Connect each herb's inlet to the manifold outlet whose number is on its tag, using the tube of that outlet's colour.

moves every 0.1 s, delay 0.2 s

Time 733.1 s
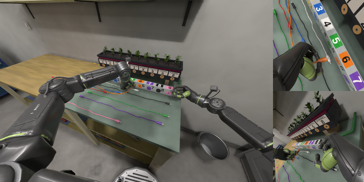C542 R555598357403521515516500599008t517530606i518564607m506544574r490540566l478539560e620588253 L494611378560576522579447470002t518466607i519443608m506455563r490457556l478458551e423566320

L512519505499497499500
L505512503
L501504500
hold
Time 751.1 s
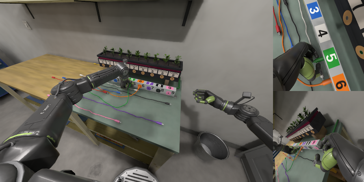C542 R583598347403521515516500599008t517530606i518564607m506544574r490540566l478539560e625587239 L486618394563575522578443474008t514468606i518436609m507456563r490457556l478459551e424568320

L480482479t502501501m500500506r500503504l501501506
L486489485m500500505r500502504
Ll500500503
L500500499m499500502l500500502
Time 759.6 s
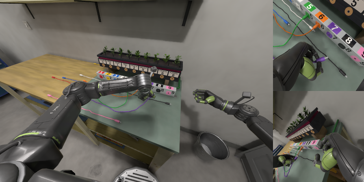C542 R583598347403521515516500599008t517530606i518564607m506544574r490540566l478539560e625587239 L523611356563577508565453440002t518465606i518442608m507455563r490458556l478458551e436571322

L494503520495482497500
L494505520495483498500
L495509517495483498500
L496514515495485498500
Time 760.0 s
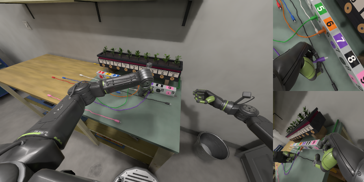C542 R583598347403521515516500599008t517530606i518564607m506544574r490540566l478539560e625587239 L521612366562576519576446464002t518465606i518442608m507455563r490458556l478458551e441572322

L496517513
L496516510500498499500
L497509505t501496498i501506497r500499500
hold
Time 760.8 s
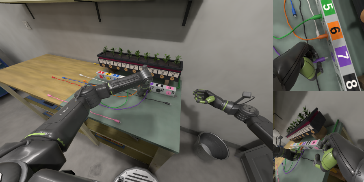C542 R583598347403521515516500599008t517530606i518564607m506544574r490540566l478539560e625587239 L519620374560576525580443480002t518466606i518442608m507455563r490457556l478458551e444575321

L503498510497500501500
L503498509
L502499505
L501499503
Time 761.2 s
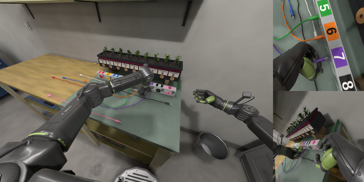C542 R583598347403521515516500599008t517530606i518564607m506544574r490540566l478539560e624587239 L520620377560577523580443482002t518466606i518442608m507455563r490457556l478458551e448574322

L500498503
L500498503
L500499502t501493497e503496501
Lt501492496i501507496
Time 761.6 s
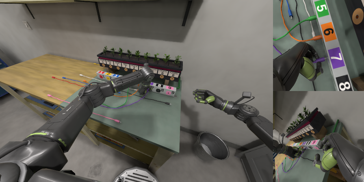C542 R583598347403521515516500599008t517530606i518564607m506544574r490540566l478539560e625587240 L521620379560577523580443481002t517466606i518442607m507455563r490457556l478458551e449574322

Lt501491496i501508496
Lt502490495i502509495
Lt503483491i503515491m500500501l500500501
Lt504475484i505522484r500500501
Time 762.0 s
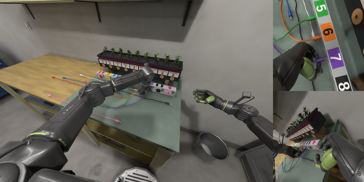C542 R583598347403521515516500599008t517530606i518564607m506544574r490540566l478539560e625587240 L521620379560577523580443481001t517465606i518442607m507455563r490457556l478458551e449573322

L500498502t504475483i505523483
L501498504t504475482i505524482r500499500l501500500
L502498506m500500499
L502498507501500500500
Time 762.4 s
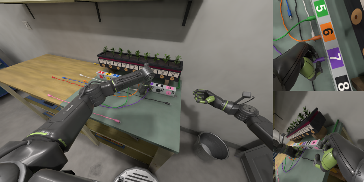C542 R583598347403521515516500599008t517530606i518564607m506544574r490540566l478539560e625587240 L521620379560577523580443481000t516464606i518442608m507455564r490457557l478458552e450573322

L503497507
R499499500 L503497508501500499500
L504497510
L504497511
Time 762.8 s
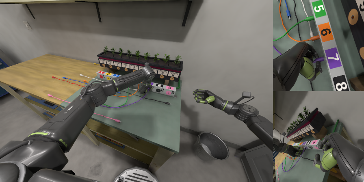C542 R583598347403521515516500599008t517530606i518564607m506544574r490540566l478539560e625587241 L522620381559577523580444482000t515463605i518441608m507455563r490457557l478458551e452573323

L504497509
hold
hold
Lt507478485i506524482r500500499
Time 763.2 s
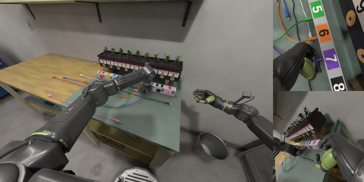C542 R583598347403521515516500599008t517530606i518564607m506544574r490540566l478539560e625587241 L523620383560577524580443482000t514462605i518440608m507455563r490457557l478458551e454572323

L501497503t504489494i503513493
L499497499t500501500i500501500r500500501
L499497499t499502500i499498500r500500501
Lt499505500i498496500
Lt500505501i499496500
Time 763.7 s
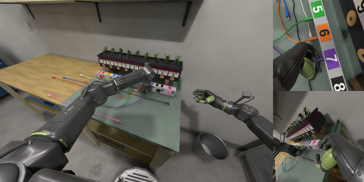C542 R583598347403521515516500599008t517530606i518564607m506544574r490540566l478539560e625587240 L522620381560576524580443481001t514463605i519440609m507455563r490457557l478458551e452573322

Lt500503500r500500499
hold
L497498498
L492491496
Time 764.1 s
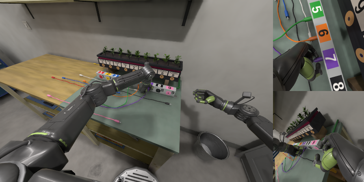C542 R583598347403521515516500599008t517530606i518564607m506544574r490540566l478539560e624587239 L522620381560576524580443481008t514468605i517435609m507455563r490457557l478458551e451572322

L486483492t501501500m500501504r500502502l500501502
L481480484t503502501i500501499m500501506r500501504l500501503
L480483479m500500507l501503504
L487490486m500500506r500501507l501502505e484496500
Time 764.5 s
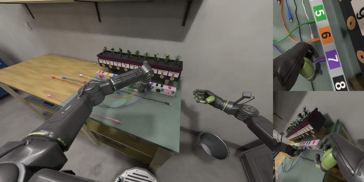C542 R583598347403521515516500599008t517530606i518564607m506544574r490540566l478539560e624587239 L518615379560576524580443481008t514468605i517435609m507456565r490458558l478459552e444571322

L495496495t501501501m500500505
Lm500500504l500500503
hold
L499498498t501500500r500500501l500500502
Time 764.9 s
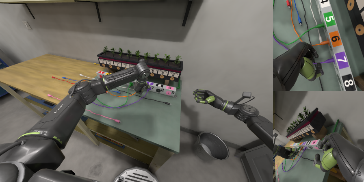C542 R583598347403521515516500599008t517530606i518564607m506544574r490540566l478539560e625587239 L514612374560576524580443481009t517470606i518436608m507456572r490459565l479461558e440570322

L495492490501501500500
L493486483501502500500
L498487482503508501500
L505492485505515502500
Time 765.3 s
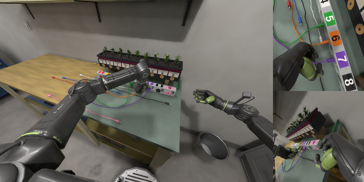C542 R583598347403521515516500599008t517530606i518564607m506544574r490540566l478539560e624587239 L513610371560576524580443480009t517470606i518436608m507456574r490459566l479461560e437570322

L510497489505518502500
L513500491505518502500
L515502493506518502500
L515501493506518502500
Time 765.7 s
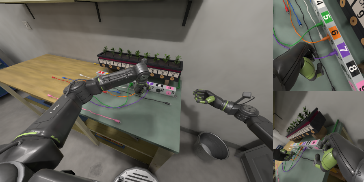C542 R583598347403521515516500599008t517530606i518564607m506544574r490540566l478539560e625587239 L517607366562577515575447459009t518470606i518436608m507456574r490459566l479461560e436570322

L514500493506517502500e503497501
L515500494506517502500e503496501
L515500494505517502500
L515500494505518502500
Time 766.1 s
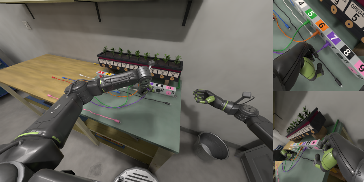C542 R583598347403521515516500599008t517530606i518564607m506544574r490540566l478539560e625587239 L524608362563578505562455436009t518470606i518436608m507456574r490459566l479461560e437569322

L515499494506518501500
L516498494506518501500
L516499494506517502500
L515499494506517502500
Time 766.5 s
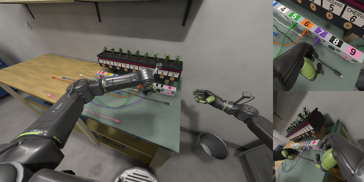C542 R583598347403521515516500599008t517530606i518564607m506544574r490540566l478539560e625587239 L531608360560579495543462418009t518470606i518436608m507456574r490459566l479461560e439569323

L515498494506517502500
L515498494506517502500
L515498494505518502500e507495501
L515498494505518502500
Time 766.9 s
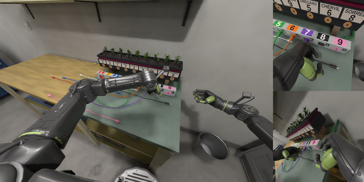C542 R583598347403521515516500599008t517530606i518564607m506544574r490540566l478539560e625587239 L538608357555582487521471407009t518470606i518436608m507456574r490459566l479461560e442569323

L516498494506518502500
L515499493506517501500
L513503494506517501500
L511508495506517502500
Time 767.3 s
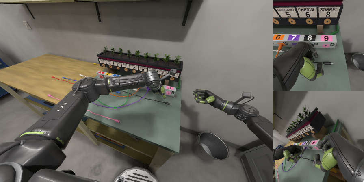C542 R583598347403521515516500599008t517530606i518564607m506544574r490540566l478539560e624587239 L545608355547586479495479402009t518470606i518436608m507456574r490459566l479461560e446567323

L507513498505517502500
L502517499505515502500
L500520499503509501500
L499520499501503500500e501508498
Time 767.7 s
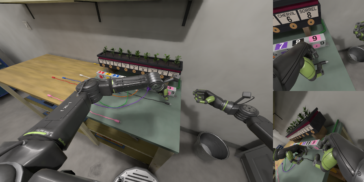C542 R583598347403521515516500599008t517530606i518564607m506544574r490540566l478539560e624587239 L549613353539589475470487405009t518470606i518436608m507456574r490459566l479461560e448570323

L499513499
hold
hold
hold
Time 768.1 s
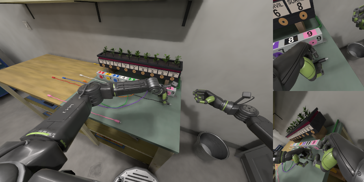C542 R583598347403521515516500599008t517530606i518564607m506544574r490540566l478539560e624587239 L549621353537589475465488407009t518470606i518436608m507456574r490459566l479461560e448572322

L502504502
L505511505
L504515504
L501516502
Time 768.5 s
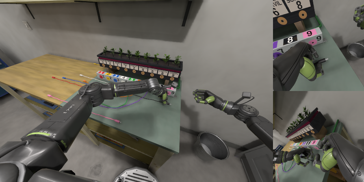C542 R583598347403521515516500599008t517530606i518564607m506544574r490540566l478539560e624587239 L551623354537589475465488407009t518470606i518436608m507456574r490459566l479461560e450574322

L500514500
L499510499
hold
L498504498
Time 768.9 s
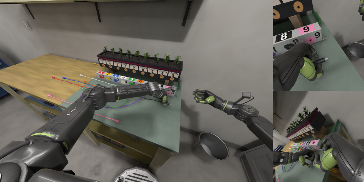C542 R583598347403521515516500599008t517530606i518564607m506544574r490540566l478539560e624587239 L552629355538589475465489407009t518470606i518436607m507456574r490459566l479461560e451577321

hold
Li500499502
L498503498t500495500i500503502
L498502498
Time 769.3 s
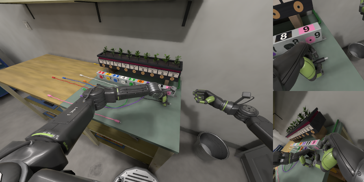C542 R583598347403521515516500599008t517530606i518564607m506544574r490540566l478539560e624587240 L552629355538589475465489407008t518470606i518437606m507456574r490459566l479461560e451577321

L498501498i500504501
Lt500498500i500504501
Lt500502499i500501500
L498500498t500498497i500503498m500500498r500500498l500499498
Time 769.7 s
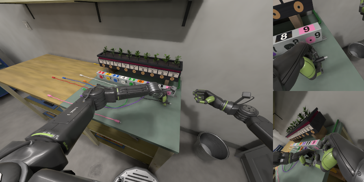C542 R583598347403521515516500599008t517530606i518564607m506544574r490540566l478539560e624587239 L552629355538589475465489407003t518466607i518440607m507456574r490459566l479461560e451577321

L498499498t501493496i501506497m500500497r500500497l501500497
Lt501492496i501507497m500500497l501500497
Lt501495498i501505498m500500497r500500497l501499497
Lt500498500i500503500m500500497r500500497l501500497
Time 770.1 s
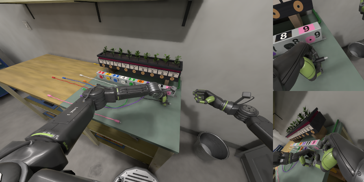C542 R583598347403521515516500599008t517530606i518564607m506544574r490540566l478539560e624587239 L551629355537589475465488407001t518465605i518442607m507456571r490459563l479461557e451577321

Lm500500497l500500498
L499497499t500497499i500503499m500500497r500500497l500500498
L499490499499498500500t501496498m500500497l500500498
L499483499498495499500t501494498i501505498m500500497r500499497l500499498
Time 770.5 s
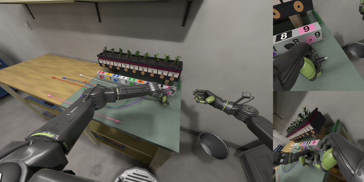C542 R583598347403521515516500599008t517530606i518564607m506544574r490540566l478539560e624587239 L551628355537589475466488407002t518466606i518442608m507456568r490460560l479461554e451577321

L499482499497489498500m500500497l500499498
L498484499496485498500e502493502
L498485498495484498500t500495498i501505497m500499498r499499498l500499499e503493502
L498486498495483498500e505495501
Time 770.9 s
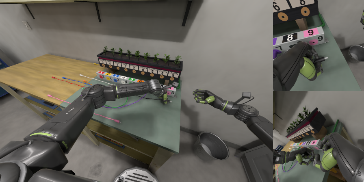C542 R583598347403521515516500599008t517530606i518564607m506544574r490540566l478539560e624587239 L551621355543587477480484403001t518465606i518442608m507456564r491459557l479459552e451574322

L499487498495483498500
L498486499495483498500
L497486500494484497500
L496486500494484497500
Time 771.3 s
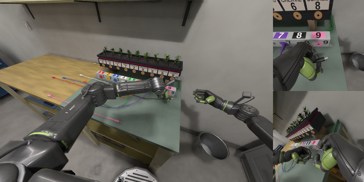C542 R583598347403521515516500599008t517530606i518564607m506544574r490540566l478539560e624587239 L551616355551584482504477403002t517465606i518442608m507455563r490458556l478459551e452572322

L494488500495483498500
L492489501495483498500
L490491502495483498500e502495501
L488493502495484498500
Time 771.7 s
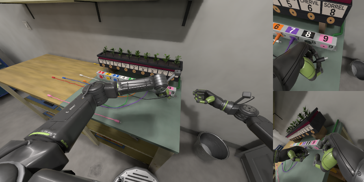C542 R583598347403521515516500599008t517530606i518564607m506544574r490540566l478539560e624587239 L549611356558581489528468409002t517465606i518442608m507455563r490458556l478459551e453571322

L487496503494484498500
L487498503494483498500
L488500503495483498500
L488501504495483498500
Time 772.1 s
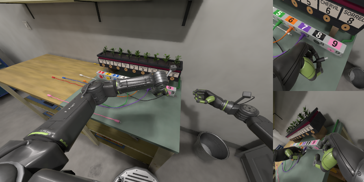C542 R583598347403521515516500599008t517530606i518564607m506544574r490540566l478539560e624587239 L545609358562579498549460422002t517465606i518442608m507455563r490458556l478459551e453570322

L488503504495483498500
L489504504495484498500
L490505505494484498500e504502499
L492507506494483498500e506500499
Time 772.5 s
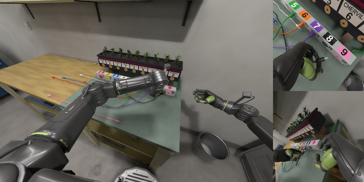C542 R583598347403521515516500599008t517530606i518564607m506544574r490540566l478539560e624587239 L540610360563577508565453440002t517465606i518442608m507455563r490458556l478459551e453572322

L494508506495483498500e508504498
L495509505495483498500e509506497
L496509505495483498500
L498509505496484498500
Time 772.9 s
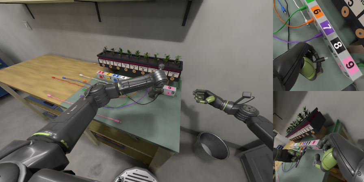C542 R583598347403521515516500599008t517530606i518564607m506544574r490540566l478539560e624587239 L537614363562576518576447463002t517465606i518442608m507455563r490458556l478459551e456574321

L497512506497489498500
L497513507498494499500
L497508505
hold
